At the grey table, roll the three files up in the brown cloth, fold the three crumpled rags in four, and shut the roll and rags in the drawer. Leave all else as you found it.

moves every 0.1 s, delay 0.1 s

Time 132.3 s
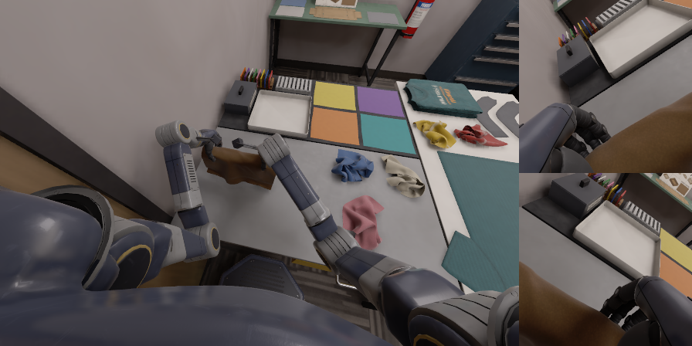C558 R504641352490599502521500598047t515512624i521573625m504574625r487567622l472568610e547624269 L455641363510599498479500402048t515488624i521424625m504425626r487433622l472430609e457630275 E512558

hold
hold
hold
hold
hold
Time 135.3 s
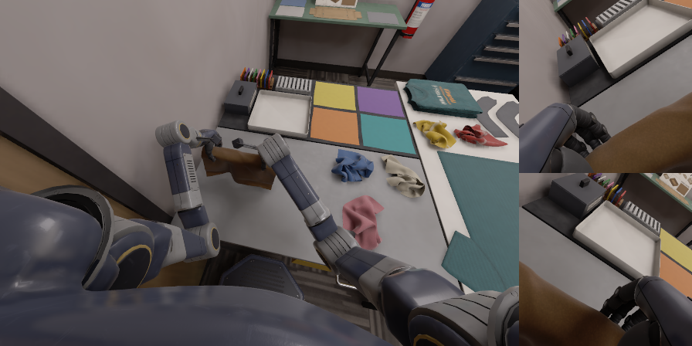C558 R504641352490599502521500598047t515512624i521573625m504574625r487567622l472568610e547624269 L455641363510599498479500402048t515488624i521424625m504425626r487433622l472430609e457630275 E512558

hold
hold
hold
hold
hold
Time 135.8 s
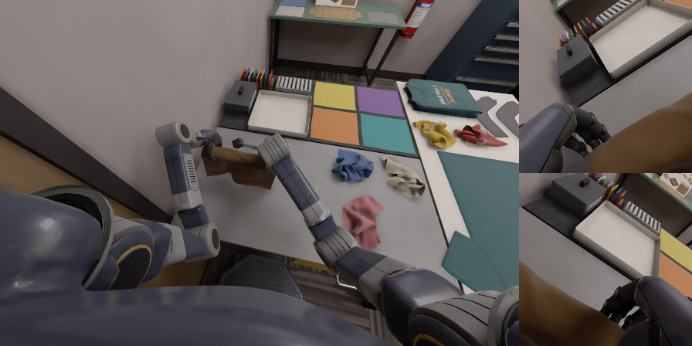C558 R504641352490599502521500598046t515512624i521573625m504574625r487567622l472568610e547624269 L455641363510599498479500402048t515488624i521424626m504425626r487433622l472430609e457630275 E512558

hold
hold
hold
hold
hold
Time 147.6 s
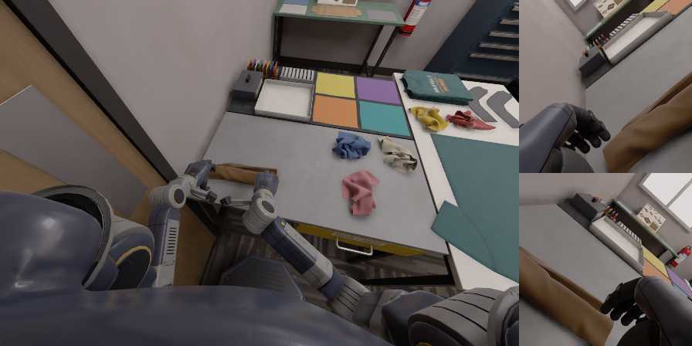C558 R500652329504597526515474595059t515510624i521583625m504584626r488584622l473586609e553633243 L450652340506596526480527406059t515490624i521416626m504417626r487416622l472414609e441626229 E512558

hold
hold
hold
hold
hold
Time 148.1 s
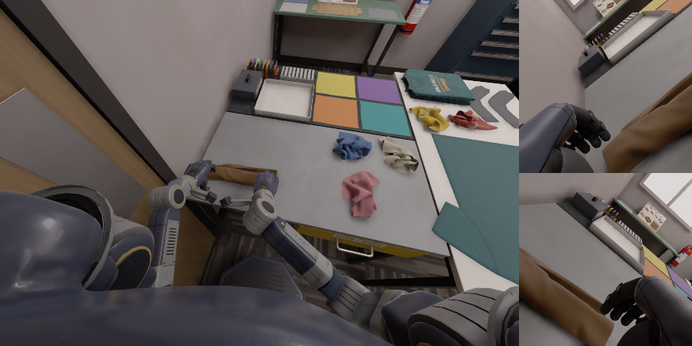C558 R500652328504597525515474595059t515510624i521583625m504584626r488584622l473586609e552633241 L450652339506597526480526406059t515490624i521416626m504417626r487416622l472414609e441626227 E512558

hold
hold
Lt502499500i500499500
Lt522488500i501486498m500493501r500498500
Lt547465491i502470493m499473500r499488500l498495499
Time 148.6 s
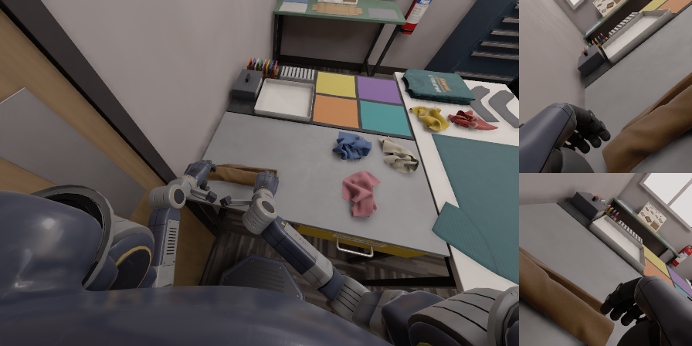C558 R500652328504597525515474595059t515510624i521583625m504584626r488584622l473586609e552633241 L450652339506597525480526406059t515490624i521416626m504417626r487416622l472414609e441626226 E512558

Lt551443474i505452480m500450491r498467496l494484494
Lt527431458i505457475m500449482r496452483l491475487
Lt496440459i503476482m501466482r496457478l491472480
Lt484464474i501491491m500485488r498480487
Lt487486491i500496496m500492492r499490491
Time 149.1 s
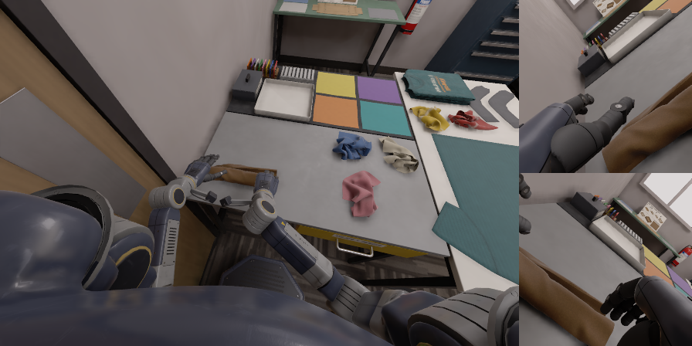C558 R500652328504597525515474595059t515510624i521583625m504584626r488584622l473586609e552633241 L450652339506597525480526406038t572412584i526360601m504356611r483365607l463388596e441626226 E512558

Lt491496500m500494494r500495495l499496495
Rt502501500i500501500 Lt495498501i500499499m500497497
Rt521508501i501514499m500506501r500502500 Lt497499500m500498498
Rt546534492i502531493m500526500r499512500l498505499 Lt499499499m500499499r499498498
Rt551557475i504548480m500549491r497533496l494517493 Lt498499499
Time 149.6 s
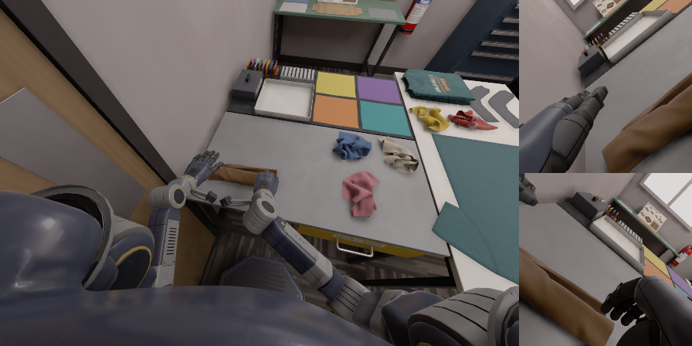C558 R500652328504597525515474595060t521512625i521588626m504586626r488585622l473586609e552633241 L450652339506597525480526406030t556397575i526356597m504348603r483355598l461377585e441626226 E512558

Rt529570459i505544473m500552482r496548483l491526486 Lt497499500
Rt492564457i503524481m501535482r496542478l490528480 Lt501500500
Rt482538473i501509491m501515488r498520487l494518485
Rt486514491i500503496m500509491r499509491l497509491
Rt494503500m500506494r499505495l499504496 Lt501500500
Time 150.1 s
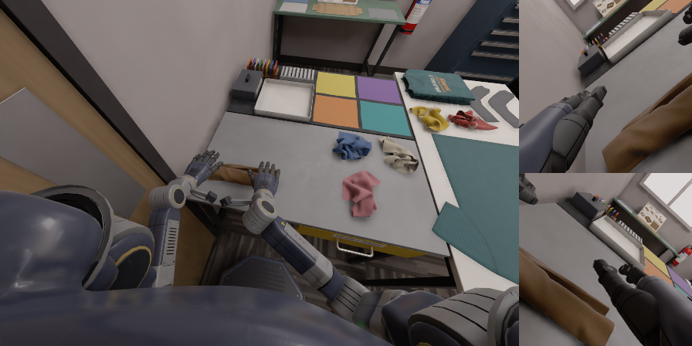C558 R500652328504597525515474595029t562600576i526642599m504647608r483640603l461619589e552633241 L450652339506597525480526406030t556396575i526356597m504347602r482354597l460377585e441626226 E512558

R500500499 L500500499
R501503499 L500502499501501500500
R501507500501499500500t499501499 L501506500
R501512501503498500500t501500499 L501512501502502500500t498499500
R502516502503497500500t501500499 L501516503503504499500
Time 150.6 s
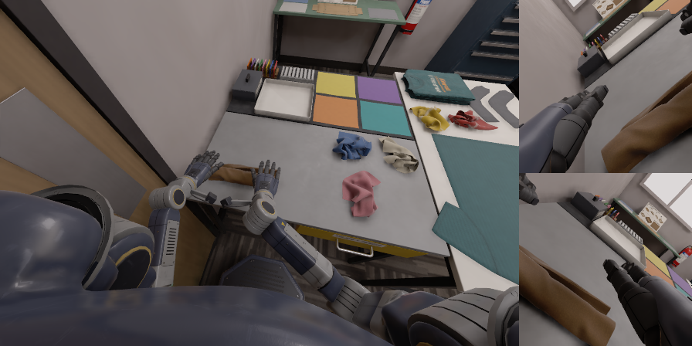C558 R500654328504597526514474595030t556603575i526643596m504653602r482645598l460623585e553633240 L450654339506596526479527406030t557397574i526356597m504347602r482354597l460377585e440626226 E512558

R503520503504497499500t500500499 L501520503503504499500
R503523503504497499500 L501523504504504499500t501500500
R502523503504497500500 L501524504504505499500
R502523502504496500500 L501523503504505499500
R502522502504496500500 L501521503504504499500t499500500
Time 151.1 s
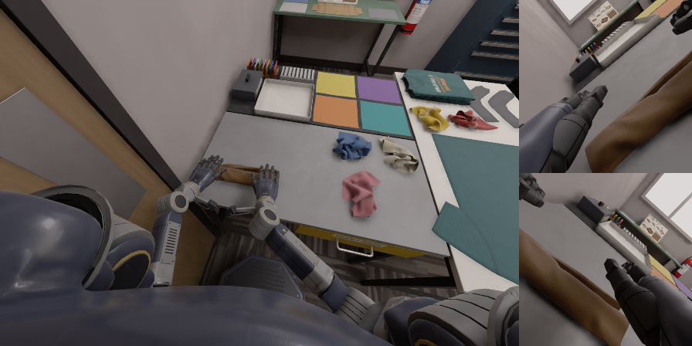C558 R501665331503595532509467594030t556604574i526643596m504653602r482645598l460623585e554633234 L450665342510595531472533410030t557397574i526356597m504347602r482354597l460377585e438626226 E512558

R502519501503498500500 L500519502503503499500t498499500
R502515501502499500500 L500515502502502500500t499500500
R501513501502499500500 L501513501502501500500
R501512501 L501511500
R501510500 L500509500500500500500t500499500
